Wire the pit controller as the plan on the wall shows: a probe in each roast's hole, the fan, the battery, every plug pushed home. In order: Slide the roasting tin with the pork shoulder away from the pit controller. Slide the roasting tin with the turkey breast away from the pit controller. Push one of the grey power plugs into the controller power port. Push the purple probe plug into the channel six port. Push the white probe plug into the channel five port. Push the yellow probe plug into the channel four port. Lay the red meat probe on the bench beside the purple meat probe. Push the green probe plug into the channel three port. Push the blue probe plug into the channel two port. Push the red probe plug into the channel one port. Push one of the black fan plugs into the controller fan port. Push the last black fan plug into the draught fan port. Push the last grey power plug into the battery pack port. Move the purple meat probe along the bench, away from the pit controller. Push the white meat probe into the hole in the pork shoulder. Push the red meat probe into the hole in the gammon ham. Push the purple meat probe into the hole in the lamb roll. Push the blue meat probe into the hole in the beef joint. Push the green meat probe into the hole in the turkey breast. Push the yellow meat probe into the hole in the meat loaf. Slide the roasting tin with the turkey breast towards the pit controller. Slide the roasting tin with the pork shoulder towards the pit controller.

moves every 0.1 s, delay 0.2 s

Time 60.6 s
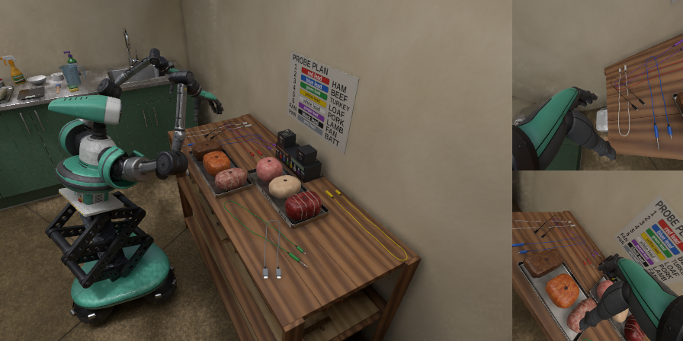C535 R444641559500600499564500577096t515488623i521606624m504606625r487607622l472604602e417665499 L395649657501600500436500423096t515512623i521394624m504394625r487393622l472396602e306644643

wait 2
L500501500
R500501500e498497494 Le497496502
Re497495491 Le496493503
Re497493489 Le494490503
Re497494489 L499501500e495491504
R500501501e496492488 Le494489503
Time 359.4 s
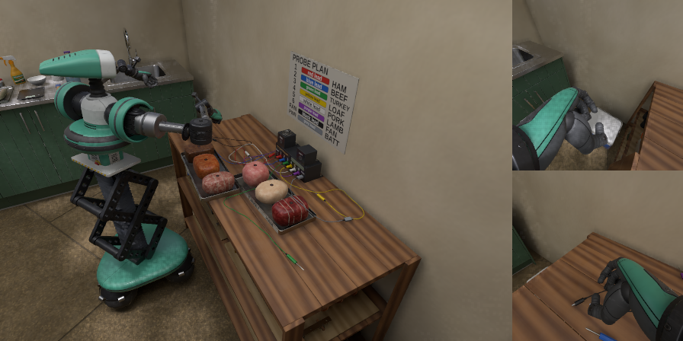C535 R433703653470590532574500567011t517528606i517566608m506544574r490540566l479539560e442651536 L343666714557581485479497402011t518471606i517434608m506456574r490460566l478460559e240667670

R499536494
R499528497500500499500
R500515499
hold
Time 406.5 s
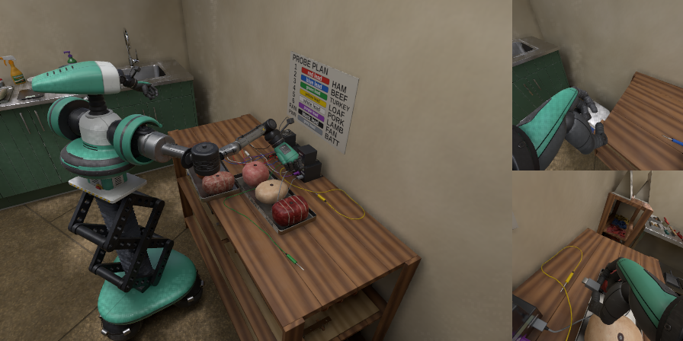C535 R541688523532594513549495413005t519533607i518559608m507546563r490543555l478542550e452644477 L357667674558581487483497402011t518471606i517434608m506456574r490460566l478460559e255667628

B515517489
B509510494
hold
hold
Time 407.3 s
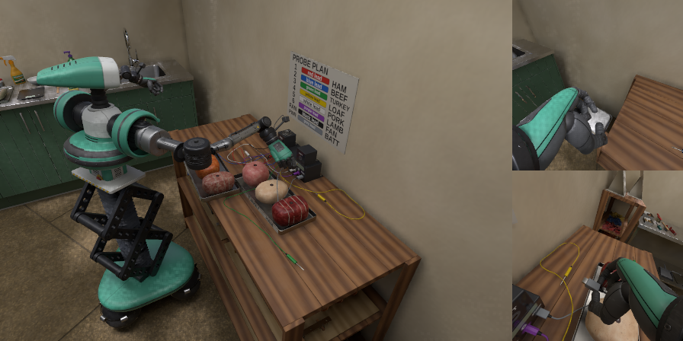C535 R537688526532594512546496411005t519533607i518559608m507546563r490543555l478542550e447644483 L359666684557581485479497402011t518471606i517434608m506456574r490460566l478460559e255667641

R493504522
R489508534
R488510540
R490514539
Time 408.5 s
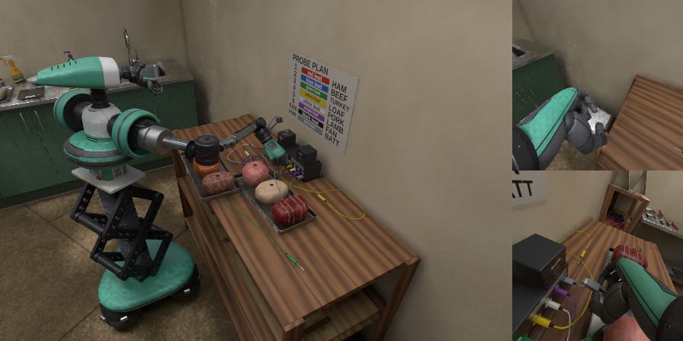C535 R531700547532594512546495411005t519533607i518559608m507546563r490543555l478542550e453649496 L359666684557581485479497402011t518471606i517434608m506456574r490460566l478460559e255667640

R507500503500499501500
R515500506500497502500
R519500509501495503500
R520500510501495503500t500513493i503487492
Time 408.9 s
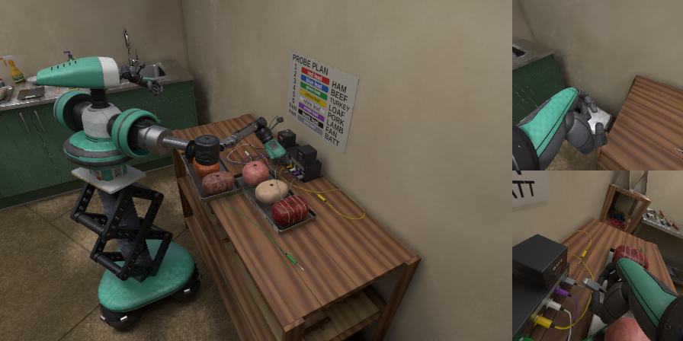C535 R534700549530594512547496412005t519533607i518559608m507546563r490543555l478542550e454649498 L359666684557581485479497402011t518471606i517434608m506456574r490460566l478460559e255667640

R519499509501495503500t500516491i503485490
R516499507500496502500t500518489i503482488
R509499504t501521487i501480486
R503500502500499500500t502520488i502481487
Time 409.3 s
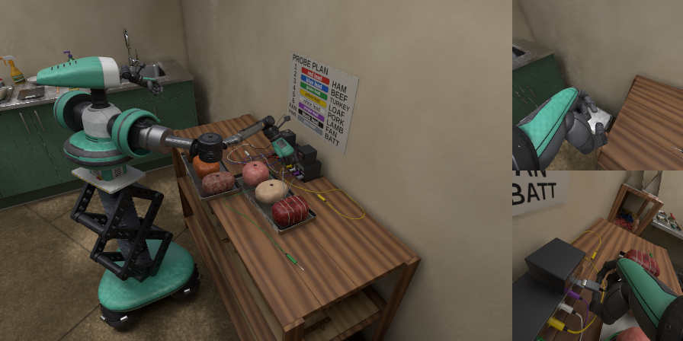C535 R542700552525596515553499415005t518533607i521559608m507546563r490543555l478542550e456651505 L359666685557581485479497402011t518471606i517434608m506456574r490460566l478460559e255667640

Rt501516491i502484490m500500499
Rt501512494i502488493
hold
hold
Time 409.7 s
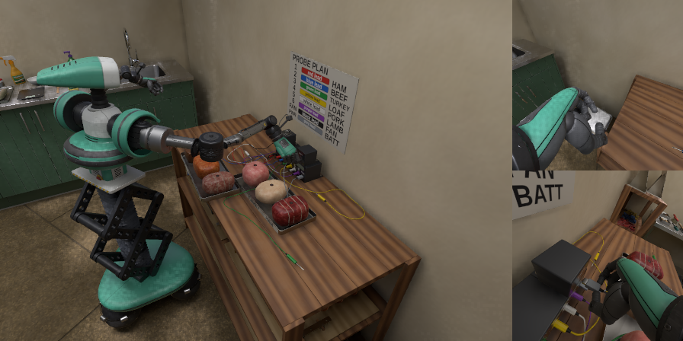C535 R542700553525596515554500416005t518533607i519559608m507546562r490543555l478542550e456651506 L359666685557581485479497402011t518471606i517434608m506456574r490460566l478460559e255667640

R501499500498501499500
R501499501495502497500
R501499502494503497500
R501500502495502497500
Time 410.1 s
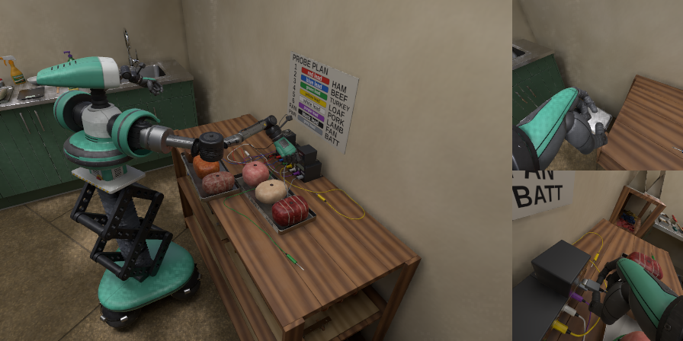C535 R543700553527596512553496415005t518533607i520559608m507546562r490543555l478542550e456651507 L359666684557581485479497402011t518471606i517434608m506456574r490460566l478460559e255667640

R502500501
R503500501
R504499501
R504499502
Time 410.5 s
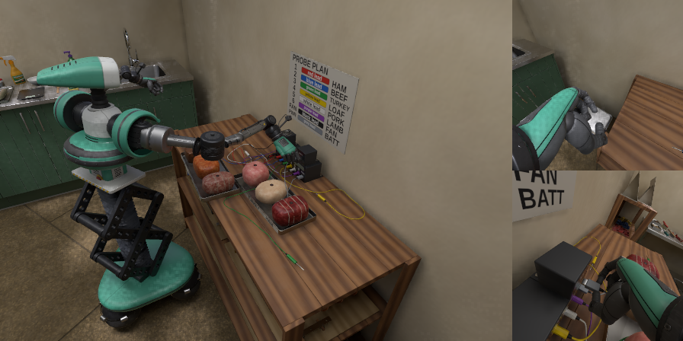C535 R544700553529595507551491415005t518533607i520559608m507546562r490543555l478542550e457652509 L359666685557581485479497402011t518471606i517434608m506456574r490460566l478460559e255667640

R504499503
R504499504
R505499505t503515492i502486491m500500501
R506499506t504517490i502483489
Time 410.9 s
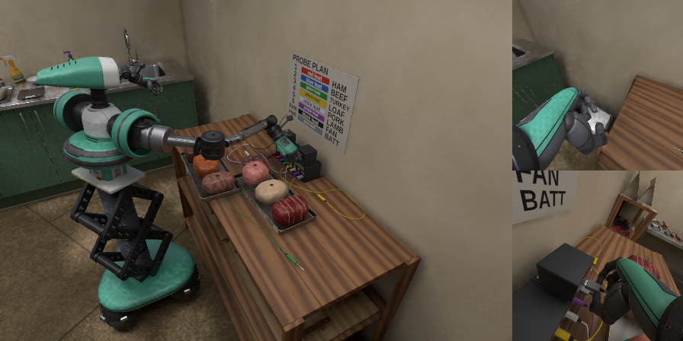C535 R545699554529595507551491414005t516533607i519560608m507546562r490543555l478542550e457652511 L359666684557581485479497402011t518471606i517434608m506456574r490460566l478460559e255667641

R506499507t504519489i504481488
R506499508t505522487i505479486
R506501508t505524485i505477484
R506503508t506525484i506476482
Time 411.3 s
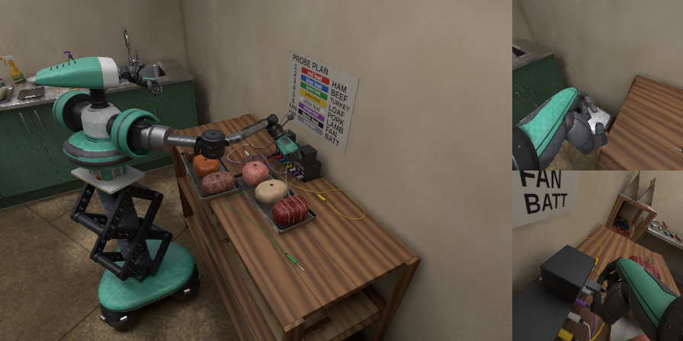C535 R546699554529595507551491414004t516533606i518560608m507546563r490543555l478542550e457652514 L359666684557581485479497402011t518471606i517434608m506456574r490460566l478460559e255667641

R506504507t506524484
R507504506
R508502505
R507500503
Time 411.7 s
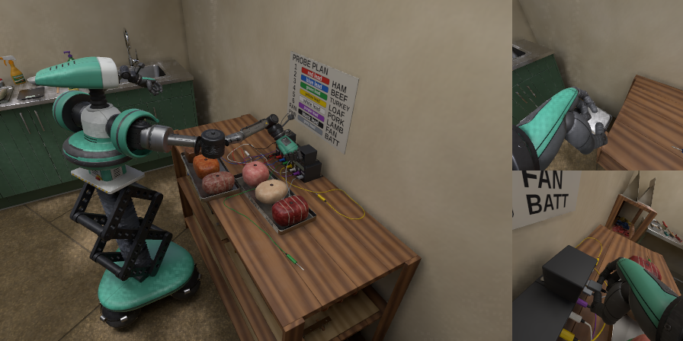C535 R547699555530595507551491414004t516533606i518560608m507546563r490543555l478542550e457653515 L358666684557581485479497402011t518471606i517434608m506456574r490460566l478460559e255667640

R505498504500500500500
R505498504
R505499505
R504500505
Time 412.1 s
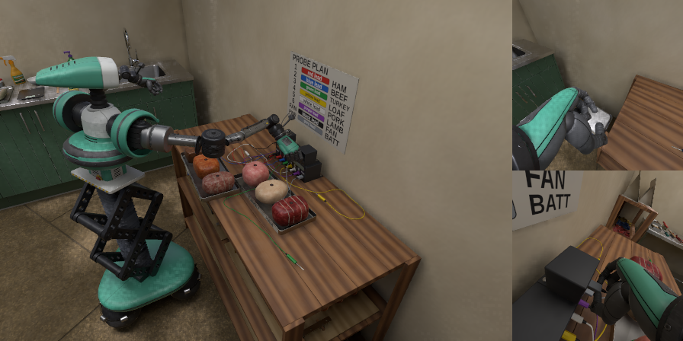C535 R547699555529595507550491414004t515534606i518560608m507546563r490543555l478542550e458653516 L358666684557581485479497402011t518471606i517434608m506456574r490460566l478460559e255667640

R502500502
R499500499
hold
hold
R500499500
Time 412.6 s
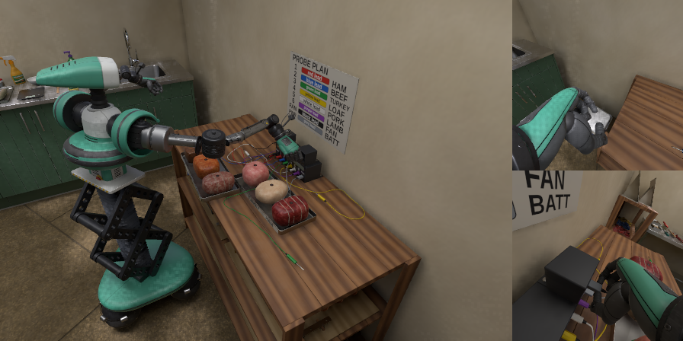C535 R547700555530595507551491414004t516534606i518560608m507546563r490543555l478542550e458653514 L359666685557581485479497402011t518471606i517434608m506456574r490460566l478460559e255667640

hold
Rt503519489i504481488
Rt500507497i501493497
Rt500499500i500501500
hold
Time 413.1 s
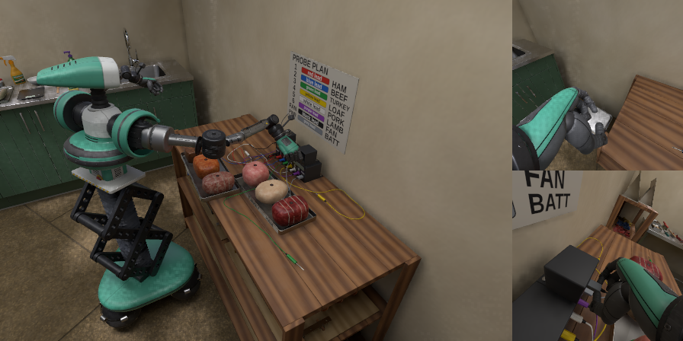C535 R547700555529595507551491414004t517533606i518560608m507546563r490543555l478542550e457653514 L359666685557581485479497402011t518471606i517434608m506456574r490460566l478460559e255667640

Rt501498500i500502500
Rt500497500
Rt500494501i499505499m500499502r500499501l500499501
Rt500495500m500499505r500497503l500499503
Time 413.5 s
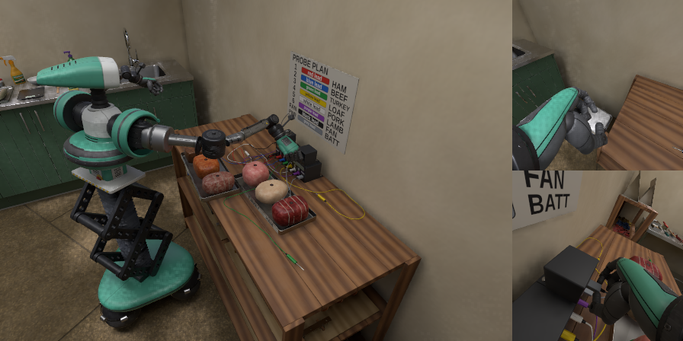C535 R547699555529595507551491414008t517531607i518562609m507546563r490543555l478542550e457653514 L359666685557581485479497402011t518471606i517434608m506456574r490460566l478460559e255667640

Rt501499499i500503499m500500506r500499505l501497504
Rt501501499m500500506r500497505l501498506
R500498500i500499500m500500505r500499506l500499503
R499493499m499499505l500500502
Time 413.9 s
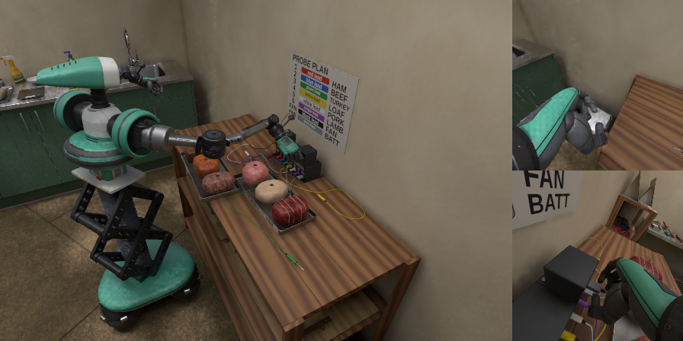C535 R547699555529595507551491414013t517528606i518566608m507545569r490541560l479539555e457653514 L359666685557581485479497402011t518471606i517434608m506456574r490460566l478460559e255667640

R498486498r500501503l500500502
R496474497r500500502e500490493
R496464496m500500501r500500502e500487493
R500456488502501499500l501500502
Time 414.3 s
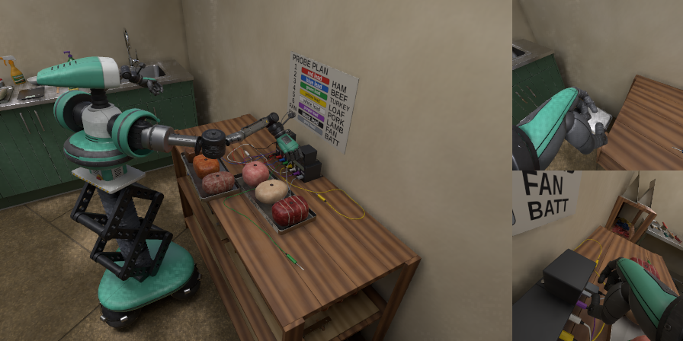C535 R546694554529595507551491414012t517528606i517566608m506544574r490540565l478539558e457651512 L359666685557581485479497402011t518471606i517434608m506456574r490460566l478460559e255667640

R505454480504501499500
R507461478505501498500
R506472482504501498500
R504485490502501499500
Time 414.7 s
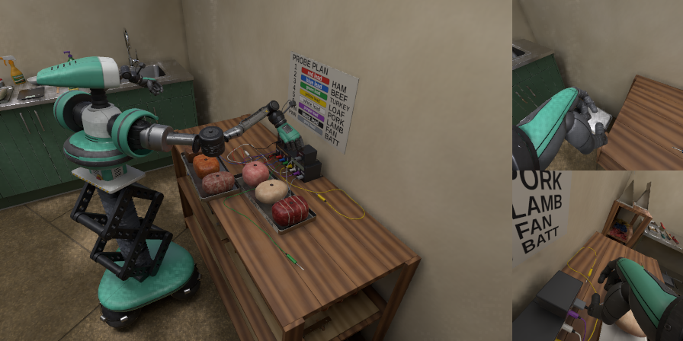C535 R547677548531594511550494413012t517528606i517566608m506544574r490540566l479539560e457646507 L359666685557581485479497402011t518471606i517434608m506456574r490460566l478460559e255667640

hold
hold
hold
B500500501
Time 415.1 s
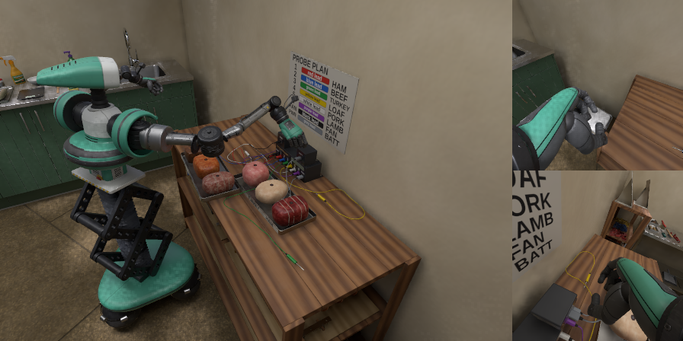C535 R548673546532594513549495413012t517528606i517566608m506544574r490540566l479539560e457645506 L359667685557581485479497402011t518471606i517434608m506456574r490460566l478460559e255667640

B503503509
B507509525
R499499502 B512516543
B515522557
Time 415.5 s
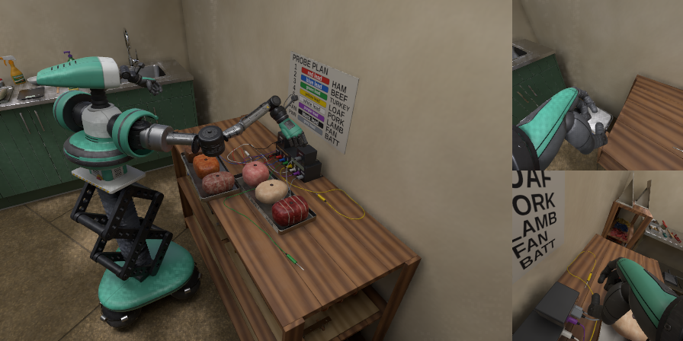C535 R548673553531594514551496414012t517528606i517566608m506544574r490540566l479539560e457645512 L355666686557581487482497402011t518471606i517434608m506456574r490460566l478460559e252667640

B517525566
B517526570
B517525568
B515522560
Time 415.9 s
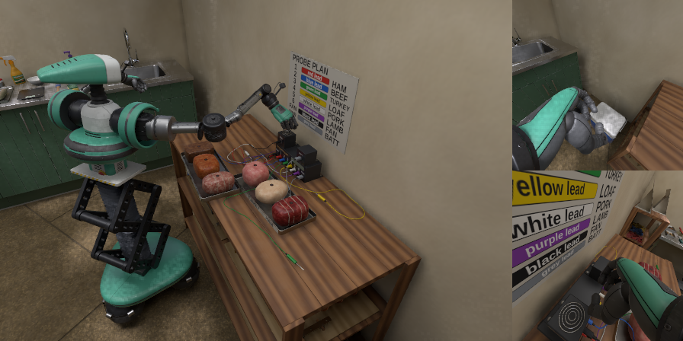C535 R537673602529594519566495425012t517528606i517566608m506544574r490540566l479539560e455645544 L323667700559581497499496400011t518471606i517434608m506456574r490460566l478460559e231667635

B512517547
B508510529
hold
hold
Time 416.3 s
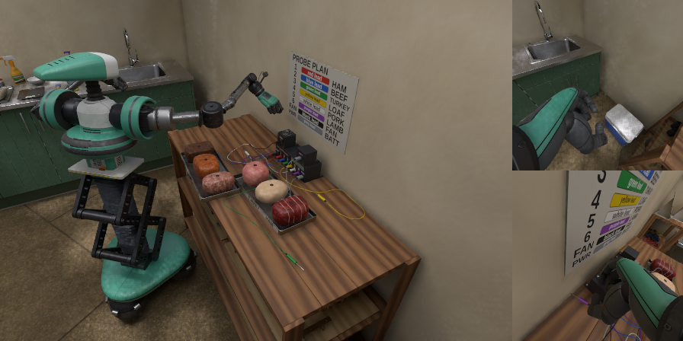C535 R523673638526594522575494434012t517528606i517566608m506544574r490540566l479539560e450645569 L298667705559581505513496401011t518471606i517434608m506456574r490460566l478460559e216667628

hold
hold
hold
R500509499
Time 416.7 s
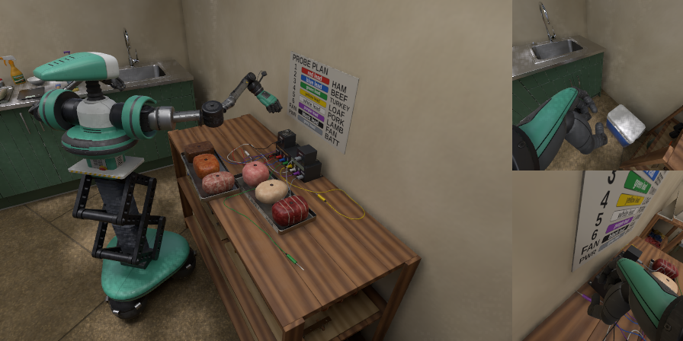C535 R524673637526594523575495435012t517528606i517566608m506544574r490540566l479539560e450645570 L299666704559581505513497401011t518471606i517434608m506456574r490460566l478460559e216667628

R503522495
R506536491
R507543490
R507548490
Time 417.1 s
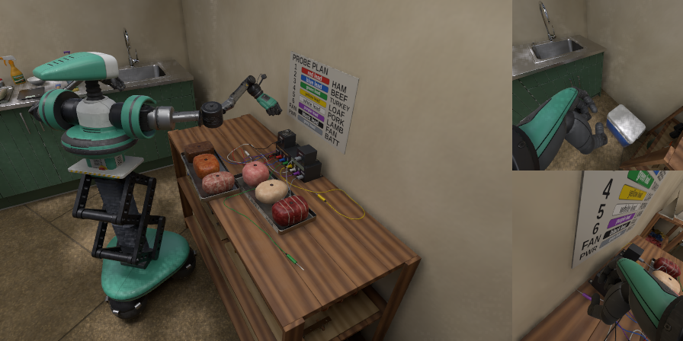C535 R525681636526594523575495435012t517528606i517566608m506544574r490540566l479539560e451647567 L298666704559581505513497401011t518471606i517434608m506456574r490460566l478460559e216667628

R506548491
R506548491
R505547492500501500500
R504542494
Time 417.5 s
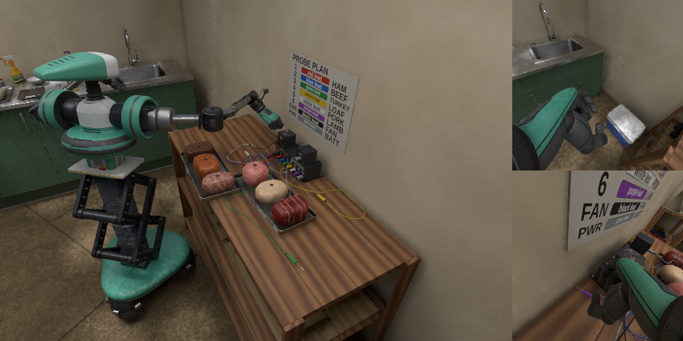C535 R527701632526594522575495434012t517528606i517566608m506544574r490540566l479539560e451651565 L298666704559581505513497401011t518471606i517434608m506456574r490460566l478460559e216667628

R502536497
R501528498
R500521499
R499511500
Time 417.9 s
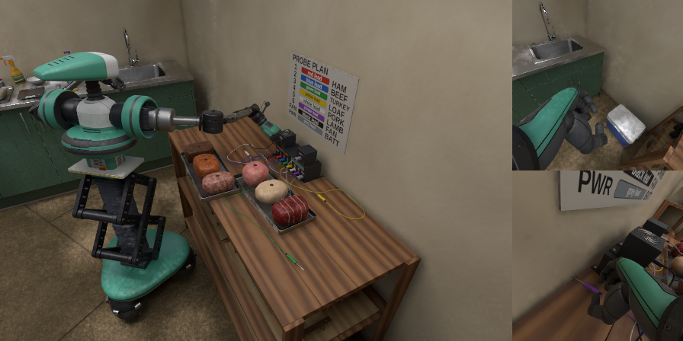C535 R529716630526594522575495434012t517528606i517566608m506544574r490540566l479539560e450654567 L299666704559581505513497401011t518471606i517434608m506456574r490460566l478460559e216667628

hold
R500500500
hold
R501501499500500499500
R504507496499500498500
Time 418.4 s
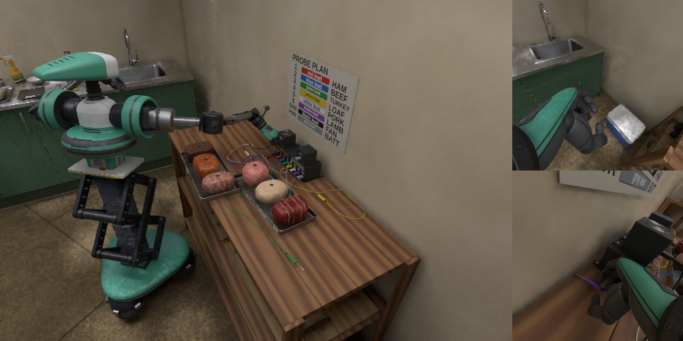C535 R529719630526594522575495434012t517528606i517566608m506544574r490540566l479539560e450655567 L298666704559581505513497401011t518471606i517434608m506456574r490460566l478460559e216667628

R507514492498500498500
R507517491499500498500
R506516493499500498500
R503513496
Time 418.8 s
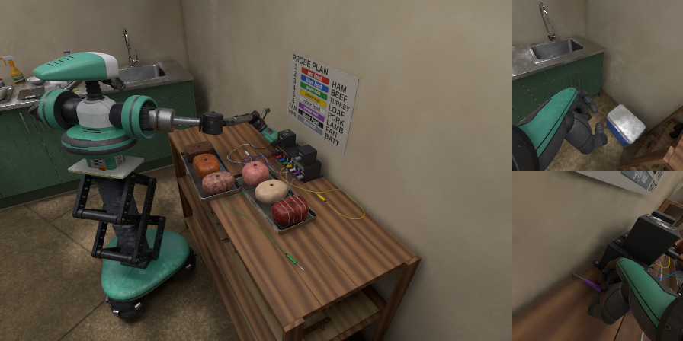C535 R531724628528594521575492434012t517528606i517566608m506544574r490540566l479539560e450657568 L298666704559581505513497401011t518471606i517434608m506456574r490460566l478460559e216667628

R501511498
hold
Rt500500501
R501503499
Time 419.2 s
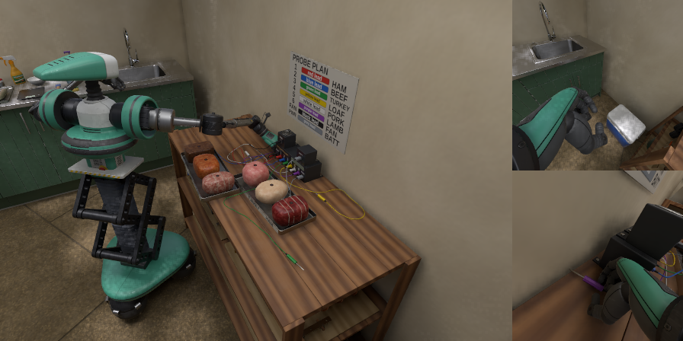C535 R531728627530593520575491434011t518528605i517565608m506544574r490540566l479539560e449658569 L298666704559581505513497401011t518471606i517434608m506456574r490460566l478460559e216667628

hold
Rt499502501i500497500
Rt499504501i500495500
hold
Rt499504501i501495500
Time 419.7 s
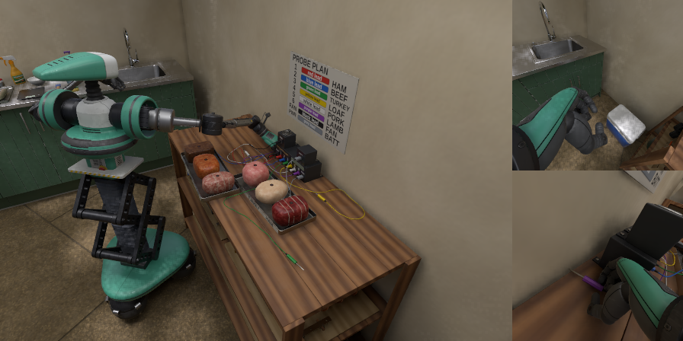C535 R531728627529593520575491434008t518530606i518563608m506544574r490540566l479539560e449658569 L298667704559581505513497401011t518471606i517434608m506456574r490460566l478460559e216667628

Ri501495500
Ri501494500
Rt499500500i500499499
Rt500507496i501491494m500500499r500500499l500500499
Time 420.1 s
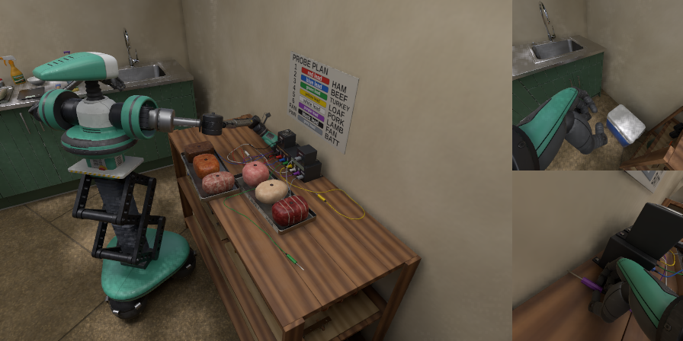C535 R532728627529593520574491434003t518533606i519558609m506544574r490540566l479539560e449658569 L298666704559581505513497401011t518471606i517434608m506456574r490460566l478460559e216667628

Rt501516490i503484488m500500497r500500497l500500497
Rt502522486i505479484l501500497
R500501500m500500497r500500497
R500495500t503523487i505478485m500500497r500500497l501501497e501494500
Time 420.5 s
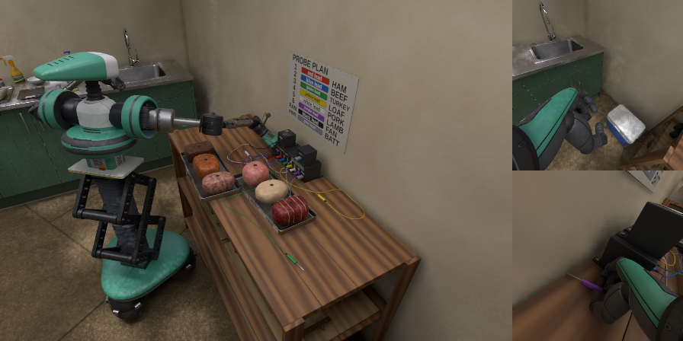C535 R532728627529593520574491434000t518535604i519557607m506544572r490540564l479539557e449659569 L298666704559581505513497401011t518471606i517434608m506456574r490460566l478460559e216667628

R500487500t503522487m500500497r500500497
R500473500500501500500t503521487i505479485m500500497r500500497l500500498
R498464501t502517490i504482488m500500497r500500497l500500498
R495458503496496499500t502513493i503486492m500500497l500500498
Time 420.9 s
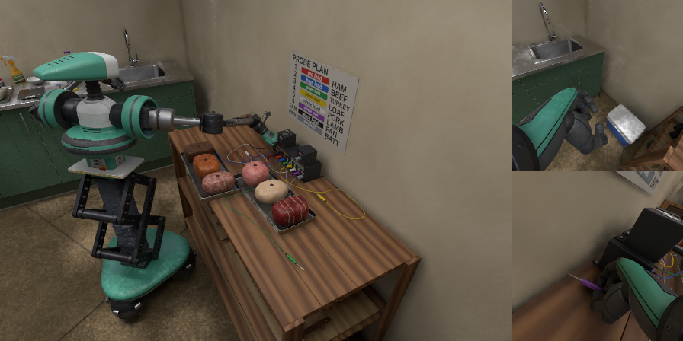C535 R532723627530593520574491434000t518535605i519556608m506544568r491540560l479540554e450656568 L299666704559581505513497401011t518471606i517434608m506456574r490460566l478460559e216667628

R493457505491492497500t502512493i503487492m500500497r500501497l500501498
R492458507488489495500t502515491i503485490m500500497l500501498
R491459507487488495500t502517490i504483488
R490460507486487494500t503520488i505481486m500501498r499501499l500501499
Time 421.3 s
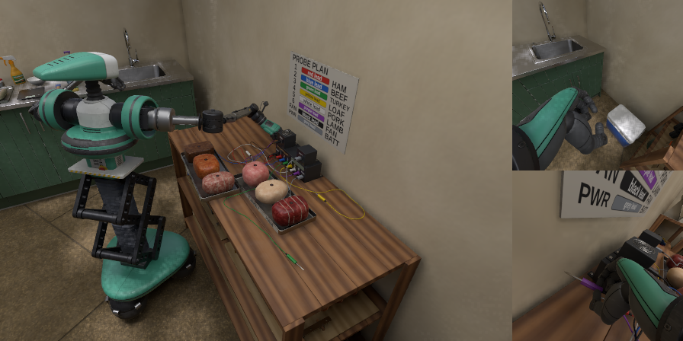C535 R529706628532594513579482442000t518535606i519556608m506544564r491541557l479540552e451651564 L298666704559581505513497401011t518471606i517434608m506456574r490460566l478460559e216667628

R490460508486487494500t503522486i505479484
R488462510486487494500t503523485i505478483r499502499l500501500
R485464511486487494500
R478473515486487494500
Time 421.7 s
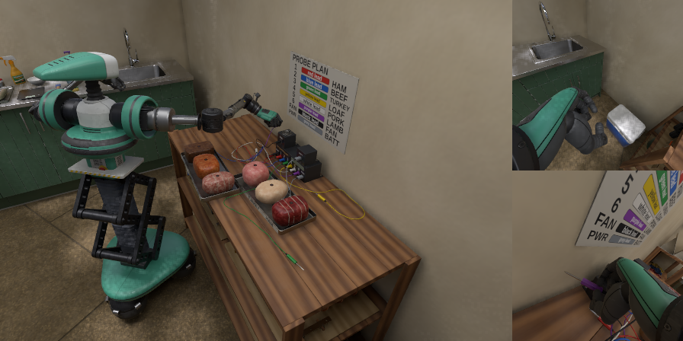C535 R525690631538593501586465462000t518535606i519556608m506545562r490542556l478541551e451649561 L298666704559581505513497401011t518471606i517434608m506456574r490460566l478460559e216667628

R472482519486487495500
R467491523486487495500
R467497523487487495500
R472501519489489495500
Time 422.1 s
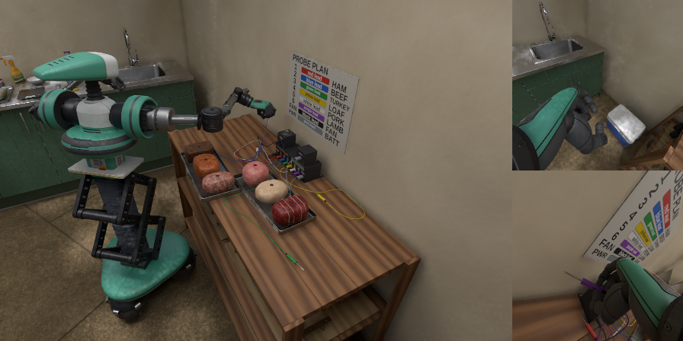C535 R515681638546588491587453487000t518535606i519556608m506545562r490543556l478542551e451648561 L298666704559581505513497401011t518471606i517434608m506456574r490460566l478460559e216667628

R479501514492492496500t504521486i505479485
R488500508t503517489i504483488m500501499r500501499l500500499
R496500503498499500500t502513492i503487491m500501498r500501498l500501499
R500500500t501510495i502490494m500501499r500501499
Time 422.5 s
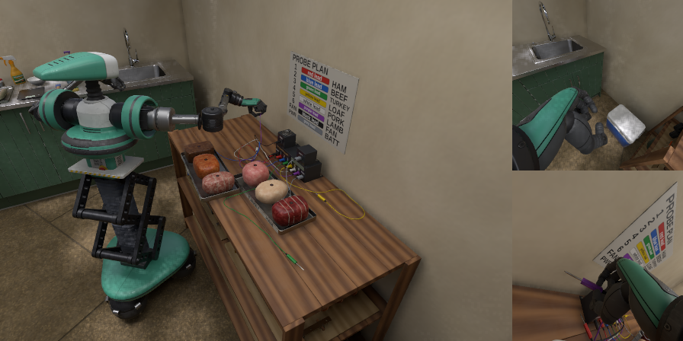C535 R506681644552584487585448503000t518535606i519556608m506545562r490543556l478542551e451649564 L298666704559581505513497401011t518471606i517434608m506456574r490460566l478460559e216667628

hold
Rt501510494m500499501l500499501
hold
hold
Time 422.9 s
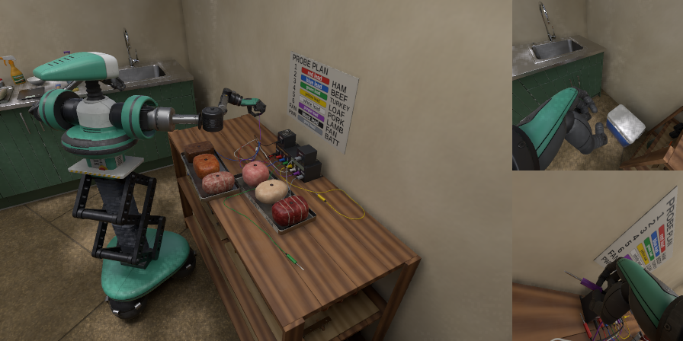C535 R506681644552585486586448503001t518535606i519556608m506546561r490543555l478543550e451649564 L299666704559581505513497401011t518471606i517434608m506456574r490460566l478460559e216667628

R499499501
hold
hold
hold
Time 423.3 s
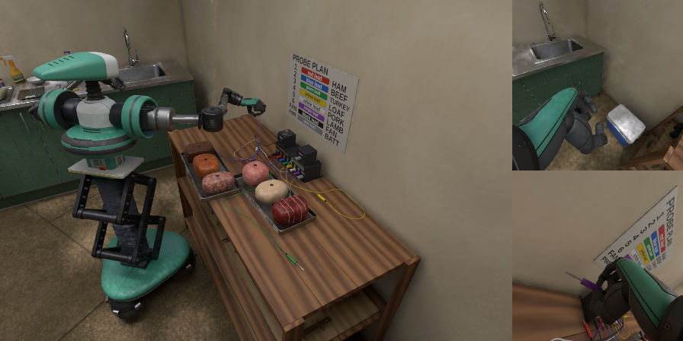C535 R506681644552585486586448503001t518535606i519556608m506545562r490544555l477542551e451649564 L298666704559581505513497401011t518471606i517434608m506456574r490460566l478460559e216667628

hold
R499507502503499504500
R499514505506498508500
R498522507509497512500
R497526509511497514500t502512494i503488493m500500501r500500501l501500500
